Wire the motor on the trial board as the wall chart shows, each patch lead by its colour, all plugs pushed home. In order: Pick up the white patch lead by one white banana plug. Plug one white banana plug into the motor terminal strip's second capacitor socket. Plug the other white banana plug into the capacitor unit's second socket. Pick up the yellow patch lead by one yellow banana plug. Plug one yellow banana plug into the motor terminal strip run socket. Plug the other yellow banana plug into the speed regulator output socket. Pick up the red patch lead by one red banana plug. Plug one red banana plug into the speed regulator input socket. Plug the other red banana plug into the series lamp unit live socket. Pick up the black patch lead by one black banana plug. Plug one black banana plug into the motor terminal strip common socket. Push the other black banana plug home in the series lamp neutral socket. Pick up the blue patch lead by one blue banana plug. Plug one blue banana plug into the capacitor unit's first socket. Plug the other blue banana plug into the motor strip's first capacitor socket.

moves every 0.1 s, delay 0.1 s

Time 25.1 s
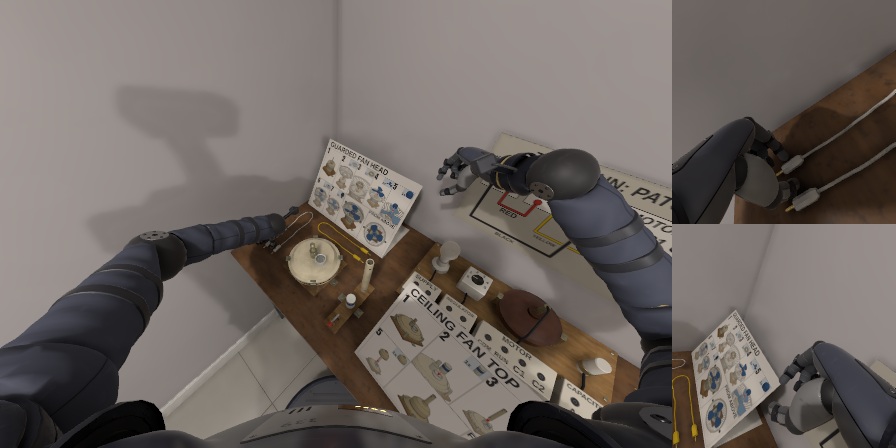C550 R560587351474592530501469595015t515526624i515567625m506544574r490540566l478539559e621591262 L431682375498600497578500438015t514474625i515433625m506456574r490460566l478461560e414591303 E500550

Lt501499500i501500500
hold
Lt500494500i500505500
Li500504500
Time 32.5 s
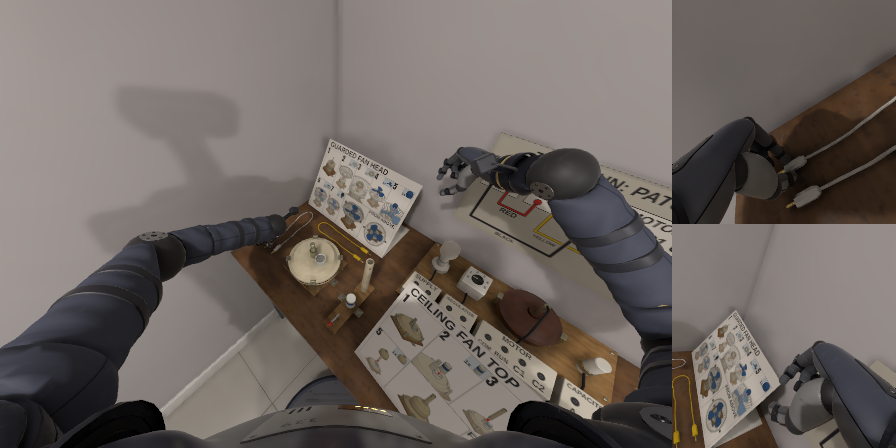C550 R560587351474592530501469595015t515526624i515567625m506544574r490540566l478539559e621591262 L431682375497600499580501440001t515464625i515439627m507457574r490459566l478461559e414591303 E500550

Lt501486495i503521492m500500497r500500497l501500497
Lt502482494i504521492
Lm500500497r500500497
L502504498m500500497r500500497l500500498
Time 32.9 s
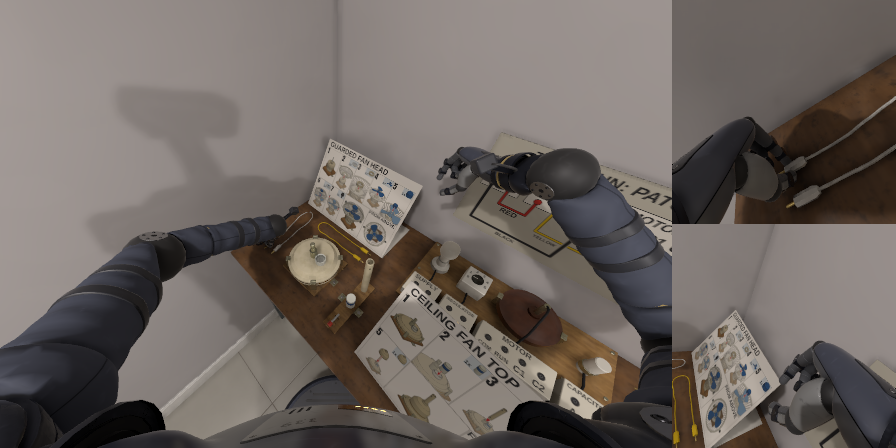C550 R560587351474592530501469595015t515526624i515567625m506544574r490540566l478539559e622591262 L431682375498600499580501440000t515464624i516442626m507457572r490459563l479461557e414591303 E500550

L503502498m500500497l500500498
L502498499m500500497r500500497l500500498
L501494500m500500497r500500497l500499498
L499489500
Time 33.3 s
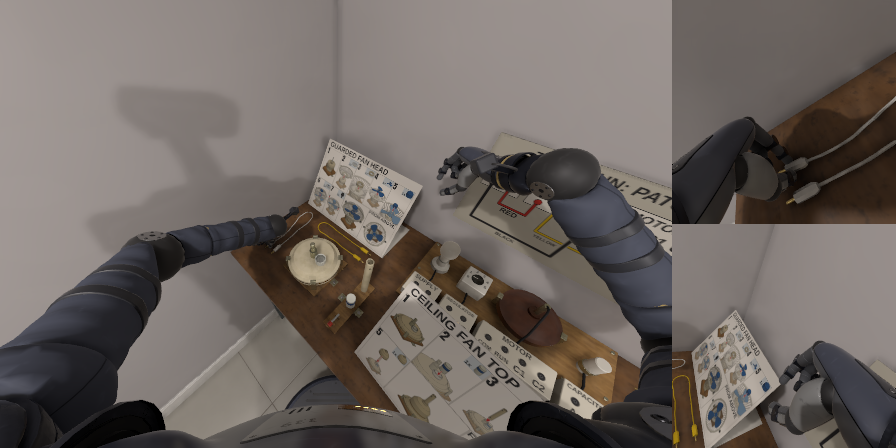C550 R560587351474592530501469595015t515526624i515567625m506544574r490540566l478539559e622591262 L432682373498600498580500440000t515463624i518442627m507457568r491459560l479460555e413591303 E500550

L500486500t503483494m500500497r499499497l500499498
L500487500
L499493500
L500498500m500499498r500499499l500499499
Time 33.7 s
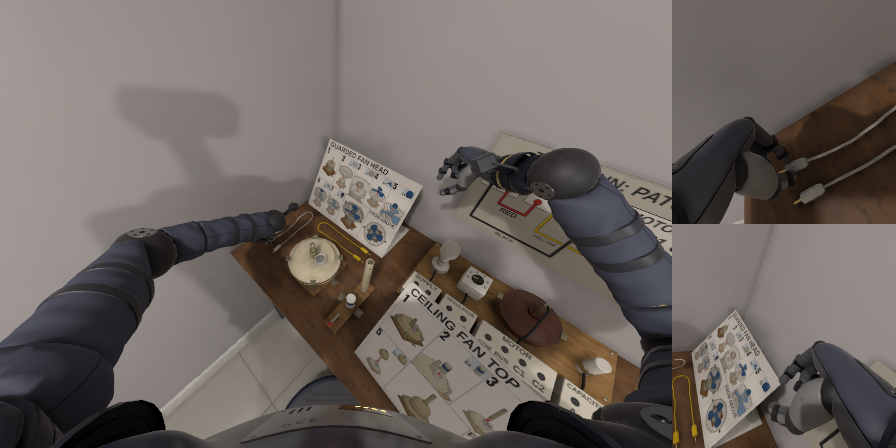C550 R560587351474592530501469595015t515526624i515567625m506544574r490540566l478539559e622591262 L432677374498600498580500440000t516463624i518442627m507457565r490459557l478459552e410588303 E500550

hold
hold
L500489500
L500477500
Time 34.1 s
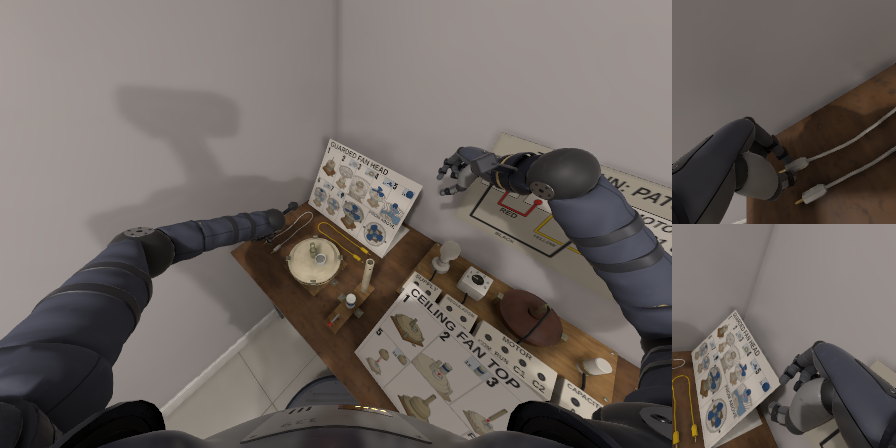C550 R560587351474592530501469595015t515526624i515567625m506544574r490540566l478539559e622591262 L432676374498600498580500440000t516463624i518442627m507456563r490458556l478458551e410588303 E500550

L500466500
L501459499500501501500t504483493m500499500r500499499l500500499
L503453498501502501500
L504449498501502500500
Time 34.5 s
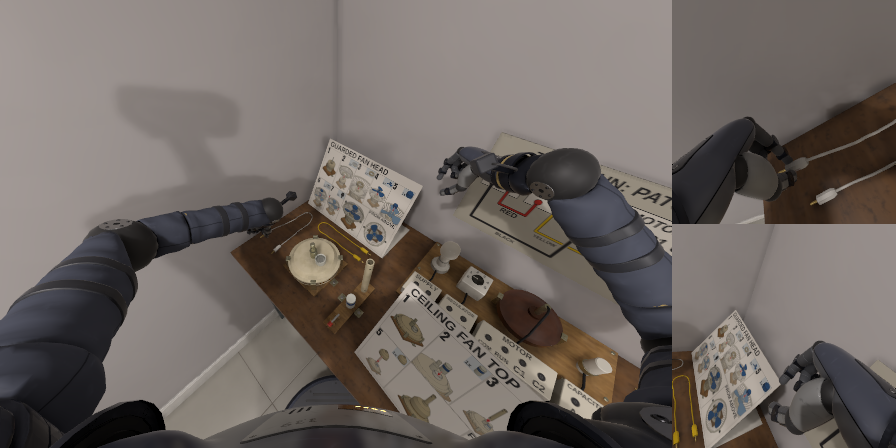C550 R560587351474592530501469595015t515526624i515567625m506544574r490540566l478539559e622591262 L432662374498600498580501439000t516463624i518442627m507455563r490458556l478458551e404582303 E500550

L505447498501502500500e487473501
L506447498501503501500e489471501
L508448498502504501500
L510448498502504501500
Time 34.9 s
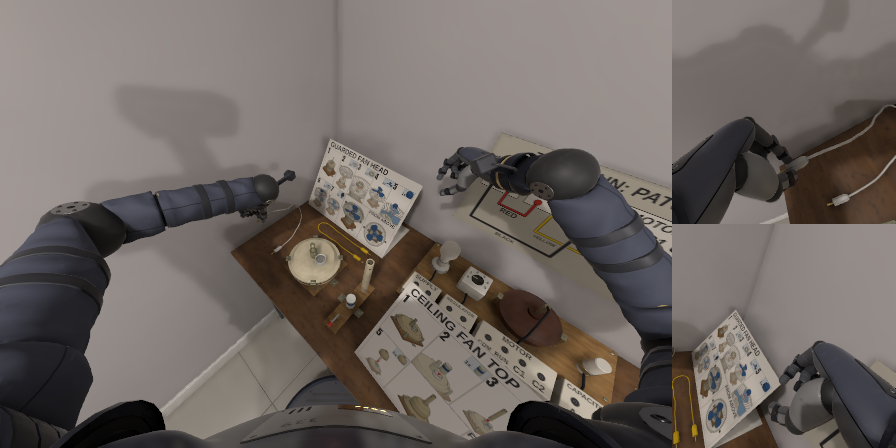C550 R560587351474592530501469595015t515526624i515567625m506544574r490540566l478539559e622591262 L434639373497600501577503437000t517463624i518442627m507455563r490457555l478458551e398571303 E500550

L510448497502504501500
L511448496503505501500e495476500
L512448496504506502500e498475501
L513448497505507502500e498476500
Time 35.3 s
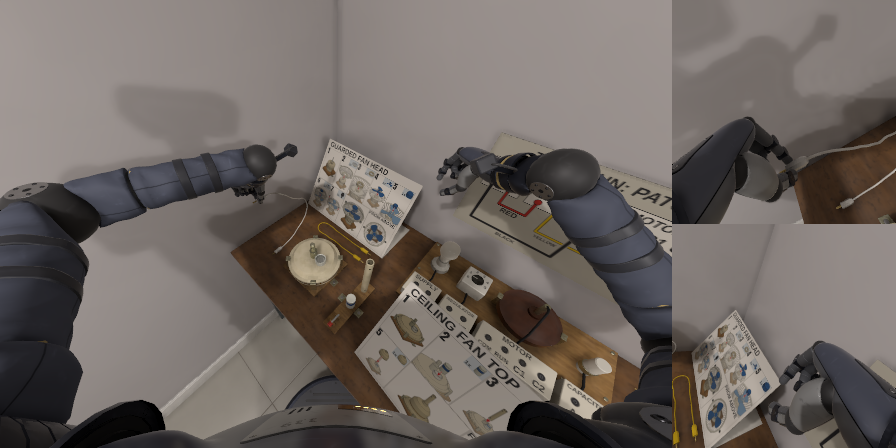C550 R560587351474592530501469595015t515526624i515567625m506544574r490540566l478539559e622591262 L439616372496600506573507432000t517463624i518442627m507455563r490457555l478458551e395560303 E500550

L515449497506507502500e498478499
L515450496506508502500e501478500
L516450496507509502500e500479499
L515449497508509502500e500479498
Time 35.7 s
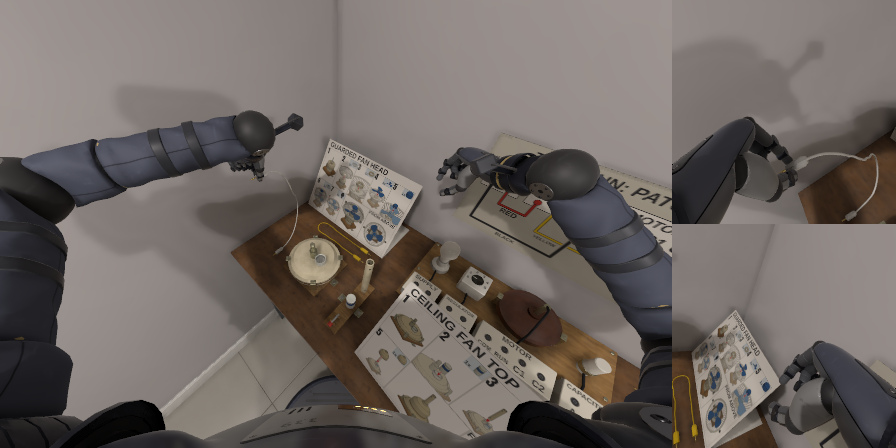C550 R560587351474592530501469595015t515526624i515567625m506544574r490540566l478539559e622591262 L445594371494599515564516425000t517463624i518442627m507455563r490457555l478458551e394551303 E500550

L514449498509510503500t504483494e500478497
R499500500 L514449498510511503500e499479496
R495501500503496498500 L512448500512511503500e498481495
R490503499505492496500 L508449503513511504500e496482493
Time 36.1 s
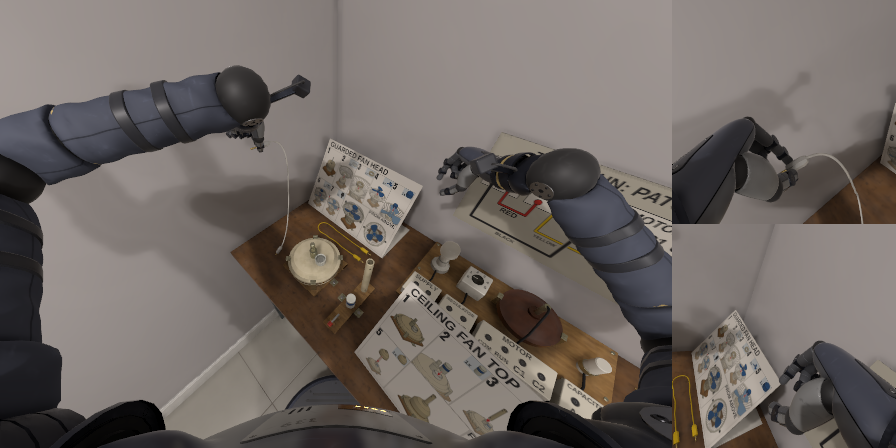C550 R560587351474592530501469595015t515526624i515567625m506544574r490540566l478539559e621591262 L451571370493595529551529419000t518464624i518442627m507455563r490457555l478458551e394541301 E500550

R483506499508489494500 L503449506512510505500e495483492
R476508500510486493500 L498449510510509505500e496483492
R469511501512483491500 L494450513506506504500e500482494
R465513501513482490500 L492452515502503504500e506481497
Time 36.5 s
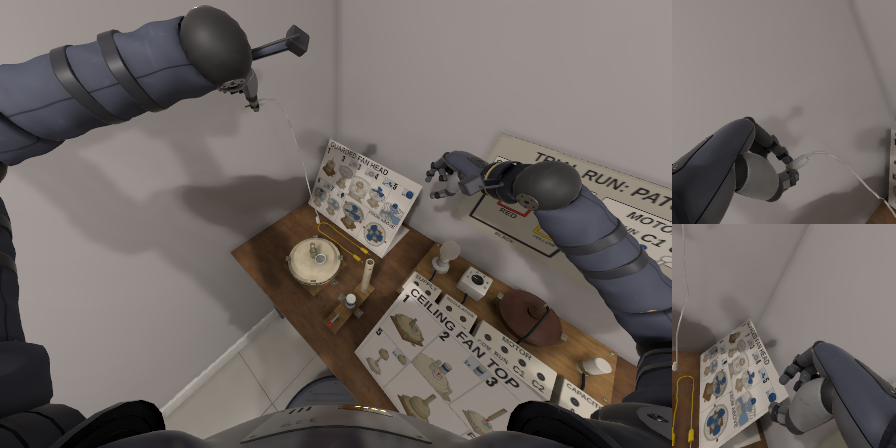C550 R553590351477590536483459590015t515526624i515567625m506544574r490540566l478539559e621593261 L453548373492588547536546419000t519464624i518442627m507455563r490457555l478458551e393533298 E500550

R464513502514482491500 L494456515497500505500e515478502
R464512502514481491500 L498462513492497505500e524476506
R466513503514481490500 L503471509491497504500e525479506
R467513504514481490500 L505480505492498503500
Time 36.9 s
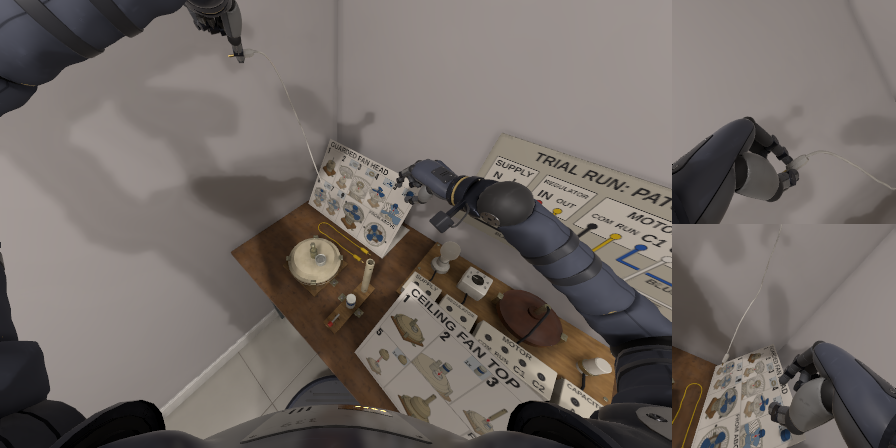C550 R537595352478585548452448571015t515526624i515567625m506544574r490540566l478539559e617598264 L450529379486589543532545417000t519464624i518442627m507455563r490457555l478458551e399524299 E500550

R466513504514481490500 L503490502
R466512505513481490500
R467512506513481490500
R468512507513481490500
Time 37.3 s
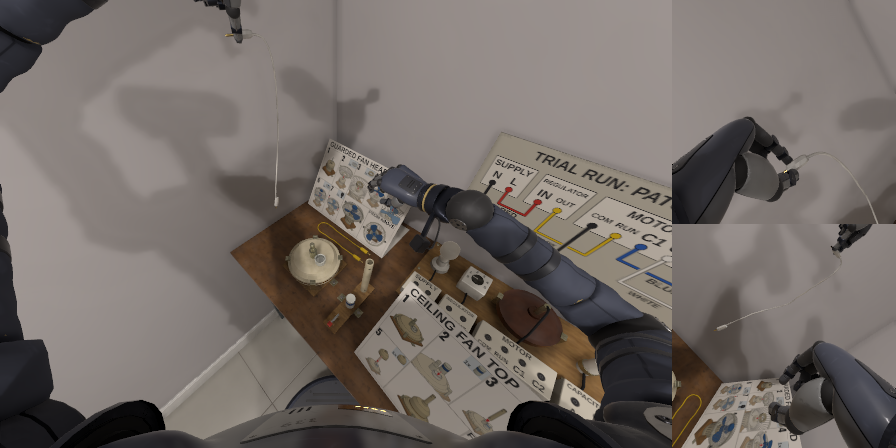C550 R522601354476578558427446542015t515526624i515567625m506544574r490540566l478539559e612598270 L452523380483592536533539414000t519464624i518442627m507455563r490457555l478458551e405519300 E500550

R470512507512481490500
R471512508512480490500
R473511509512480490500
R474510509511481490500
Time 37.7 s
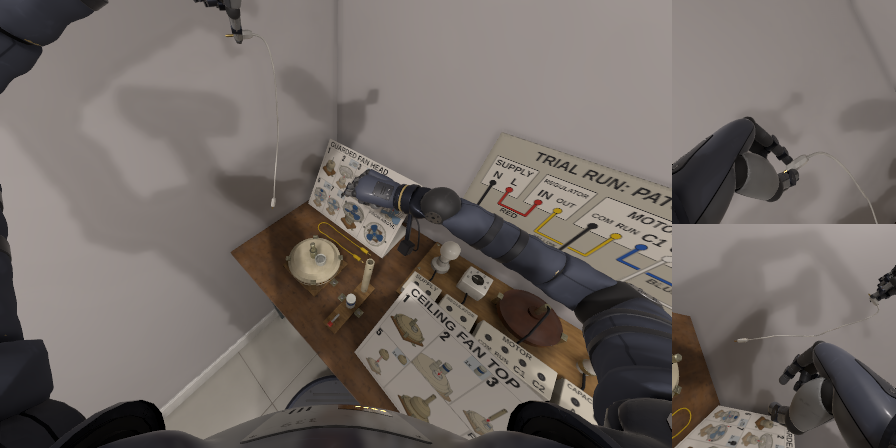C550 R508606358470570565412454508015t515526624i515567625m506544574r490540566l478539559e609593281 L452523380483592536533540414000t519464624i518442627m507455563r490457555l478458551e405519300 E500550

R476509509510482491500
R478509509509483491500
R479508509509483491500
R479508509510482491500
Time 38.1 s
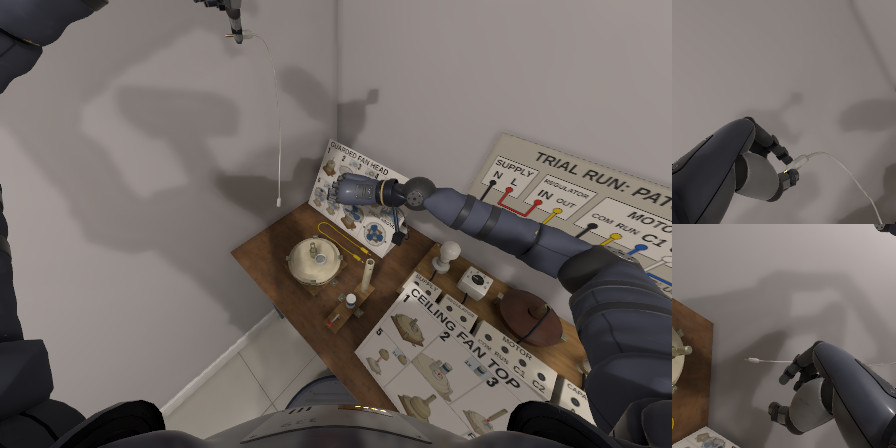C550 R498610362462565566408468477015t515526624i515567625m506544574r490540566l478539559e602586292 L452523380483592536533540414000t519464624i518442627m507455563r490457555l478458551e405519300 E500550

R478508510510481490500
R478508511509480490500
R481507510508481491500 Lt501483494i501519492
R486506508507484492500
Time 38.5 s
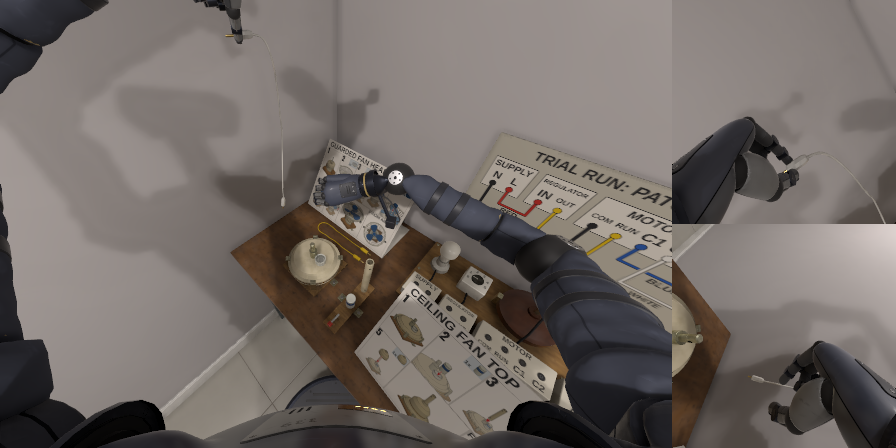C550 R487614367452562562415486448015t515526624i515567625m506544574r490540566l478539559e589589299 L452523380483592536533540414000t519464624i518442627m507455563r490457555l478458551e405519300 E500550

R491503505506488494500
R495501503504492496500 L501499499
R498501501502496498500
hold
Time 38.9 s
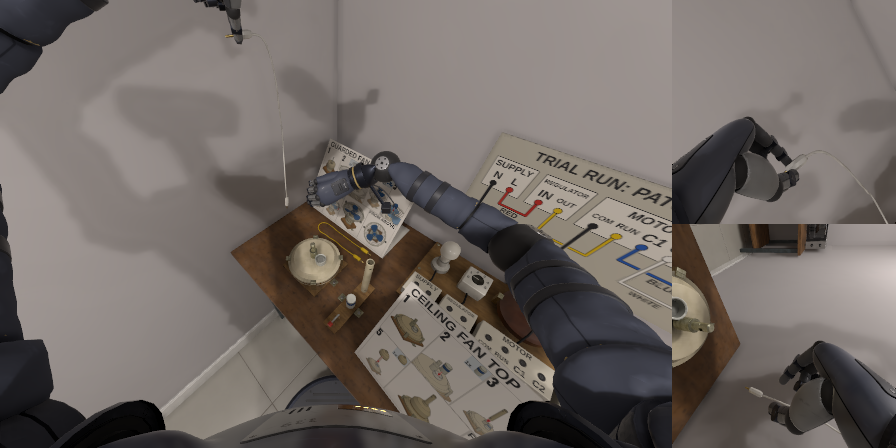C550 R483615369446561558427499432015t515526624i515567625m506544574r490540566l478539559e580587304 L452523380483592536533540414001t519464624i517443626m507455563r490457555l478458551e405519300 E500550

R500500500
hold
hold
hold
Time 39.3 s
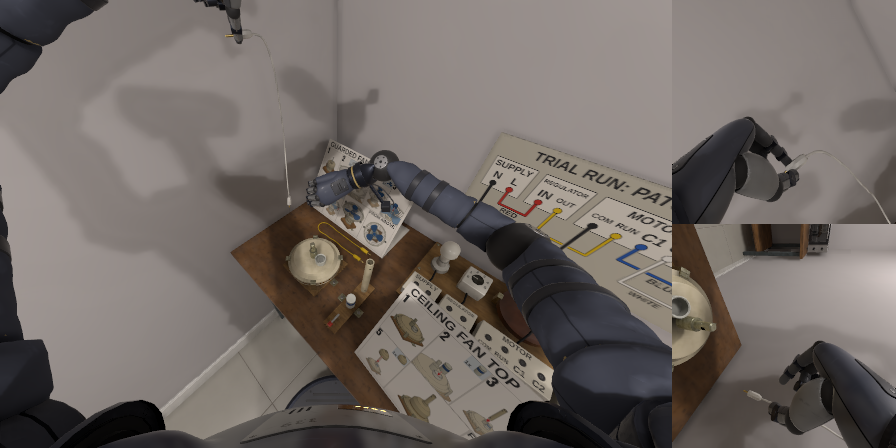C550 R482615369446561557427500431015t515526624i515567625m506544574r490540566l478539559e579587304 L452523380483592536533540414001t519464624i517443626m507455563r490457555l478458551e405519300 E500550

hold
Lt500482493i502518493
hold
hold
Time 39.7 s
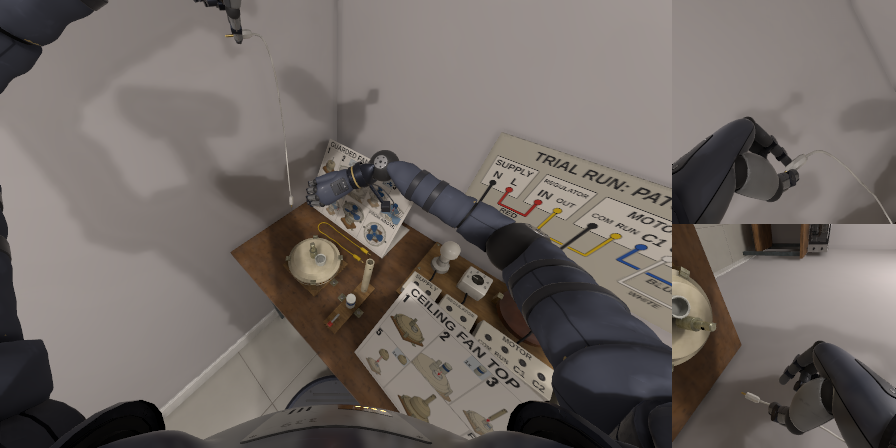C550 R482615369446561557427500431015t515526624i515567625m506544574r490540566l478539559e579587304 L452523380483592536533540414001t518464624i516443626m507455563r490457555l478458551e405519300 E500550

hold
hold
hold
hold
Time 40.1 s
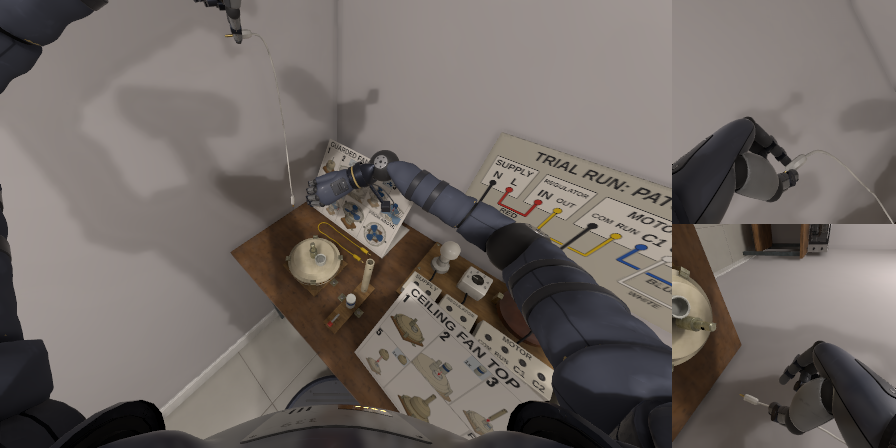C550 R482615369446561557427500432015t515526624i515567625m506544574r490540566l478539559e579587304 L452523380483592536533540414000t518464624i516442626m507455563r490457555l478458551e405519300 E500550

Lt499483494
hold
hold
hold
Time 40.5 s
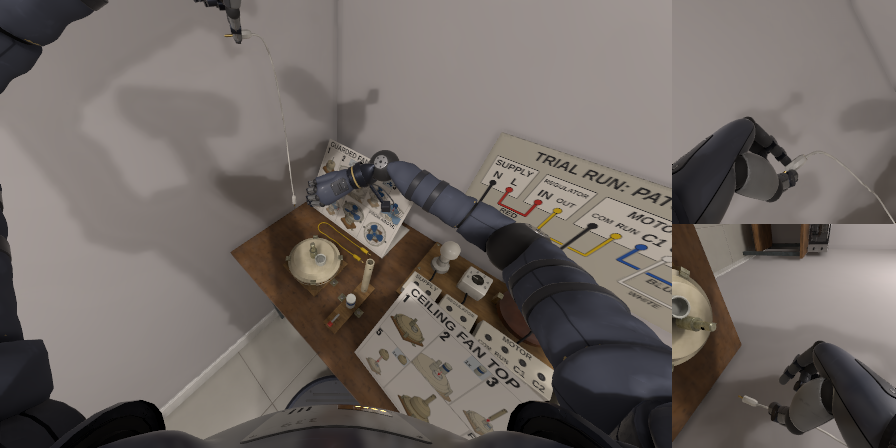C550 R482615369446561557427500432015t515526624i515567625m506544574r490540566l478539559e579587304 L452523380483592536533540414001t517464624i516442626m507455563r490457555l478458551e405519300 E500550

hold
hold
hold
hold
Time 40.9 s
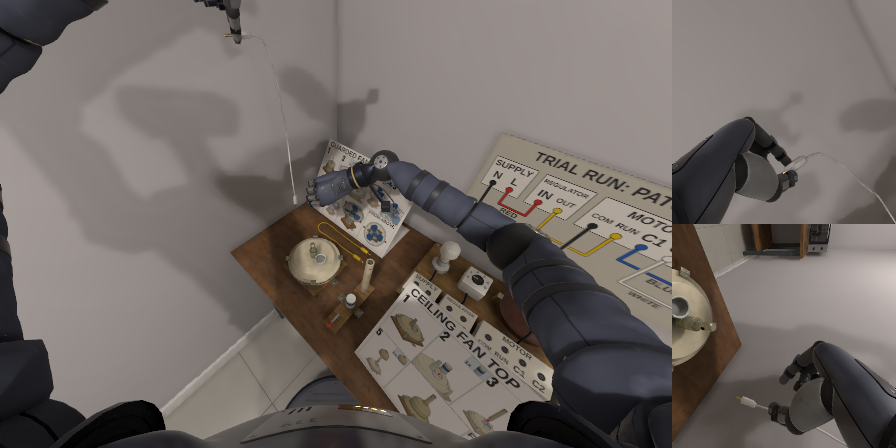C550 R483615369446561557427500432015t515526624i515567625m506544574r490540566l478539559e579587304 L452523380483592536533540414001t516464624i516442626m507455563r490457555l478458551e405519300 E500550

hold
hold
hold
hold
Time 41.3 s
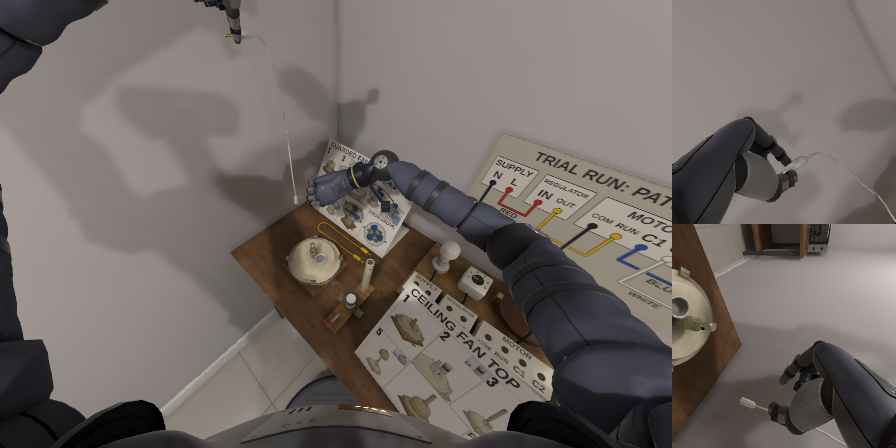C550 R483615369446561557427500432015t515526624i515567625m506544574r490540566l478539559e579587304 L452523380483592536533540414001t516464624i516442626m507455563r490457555l478458551e405519300 E500550

hold
hold
hold
hold
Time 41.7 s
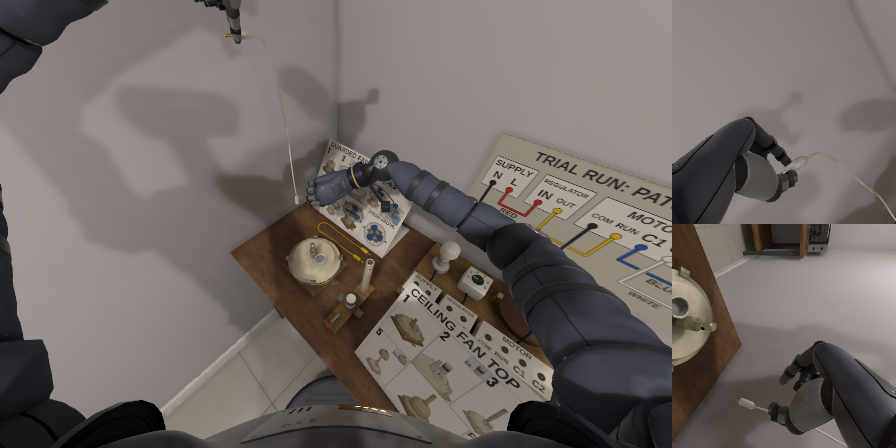C550 R482615369446561557427500432015t515526624i515567625m506544574r490540566l478539559e579587304 L452523380483592536533540414001t516464624i516442626m507455563r490457555l478458551e405519300 E500550

hold
hold
hold
hold
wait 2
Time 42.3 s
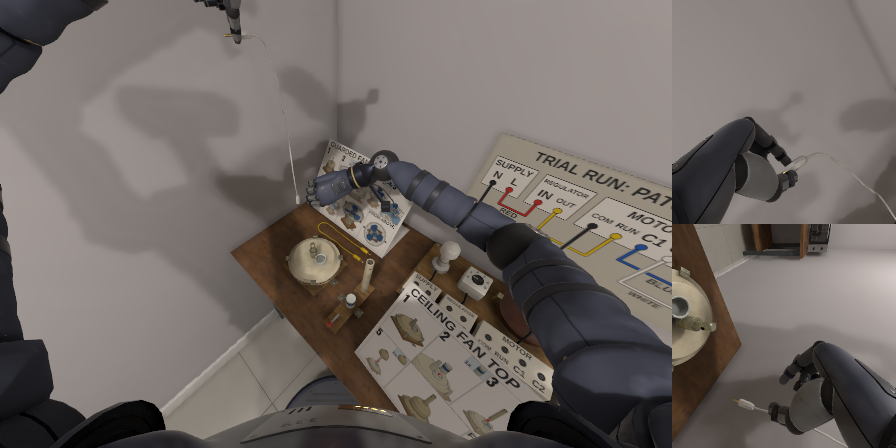C550 R482615369446561557427500432015t515526624i515567625m506544574r490540566l478539559e579587304 L452523380483592536533540414001t516464624i516442626m507455563r490457555l478458551e405519300 E500550

hold
hold
hold
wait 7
Lt499482493
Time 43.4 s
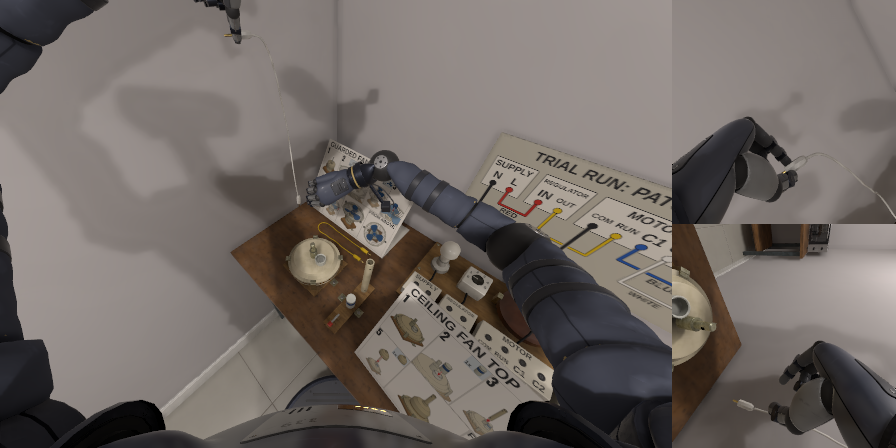C550 R482615369446561557427500432015t515526624i515567625m506544574r490540566l478539559e579587304 L452523380483592536533540414001t516464624i516442626m507455563r490457555l478458551e405519300 E500550

hold
hold
hold
Lt503482493
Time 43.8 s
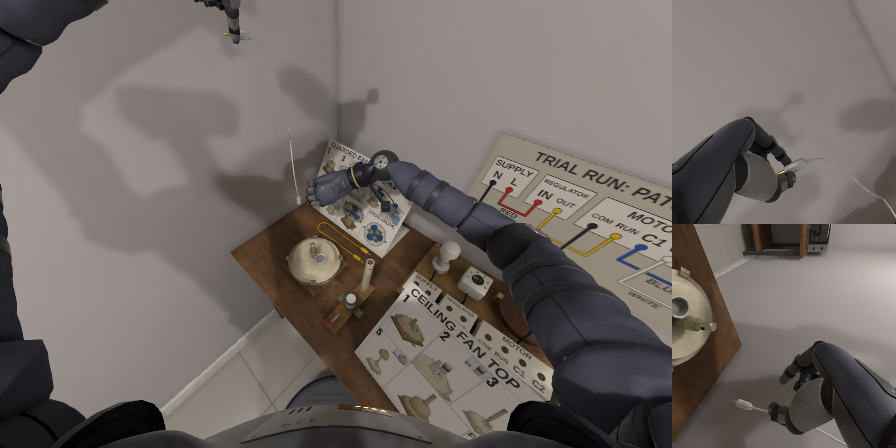C550 R482615369446561557427500432015t515526624i515567625m506544574r490540566l478539559e579587304 L452523380483592536533540414000t514464624i516442626m507455563r490457555l478458551e405519300 E500550

hold
hold
hold
hold
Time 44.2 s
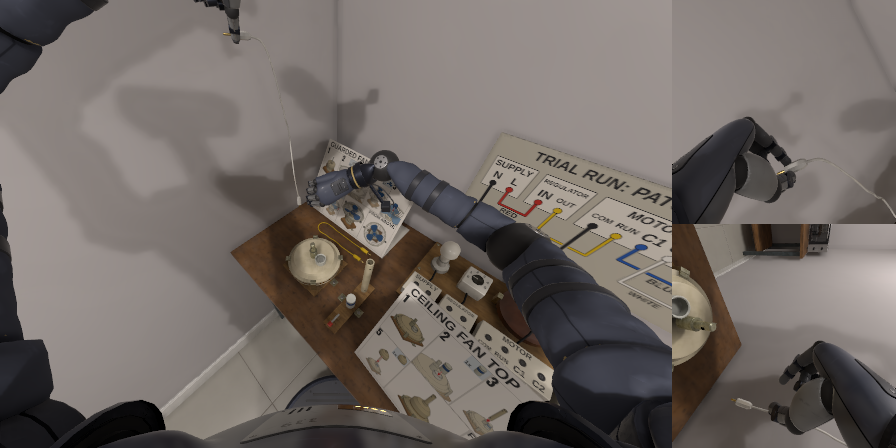C550 R482615369446561557427500432015t515526624i515567625m506544574r490540566l478539559e579587304 L452523380483592536533540414000t514464624i516442626m507455563r490457555l478458551e405519300 E500550

hold
hold
hold
hold
Lt504482494i503517494
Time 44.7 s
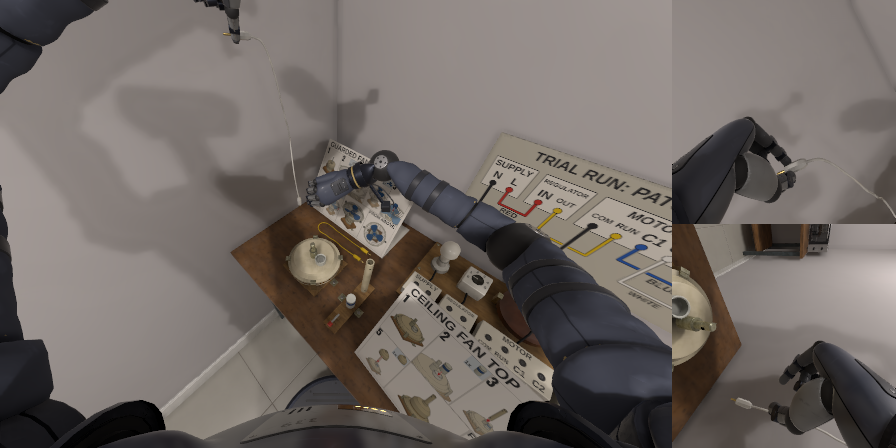C550 R482615369446561557427500432015t515526624i515567625m506544574r490540566l478539559e579587304 L452523380483592536533540414000t514464624i516442626m507455563r490457555l478458551e405519300 E500550

hold
hold
hold
hold
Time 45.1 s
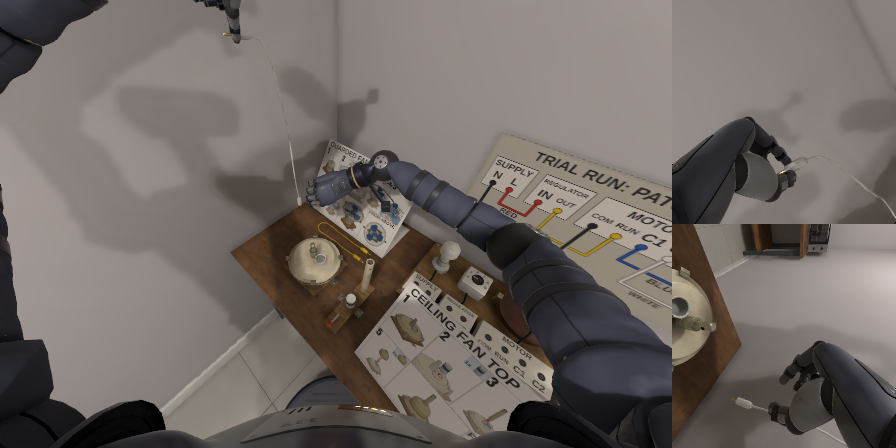C550 R482615369446561557427500432015t515526624i515567625m506544574r490540566l478539559e579587304 L452523380483592536533540414000t515463624i516442626m507455563r490457555l478458551e405519300 E500550

hold
hold
hold
R497500501500504499500
R493501503500509498500
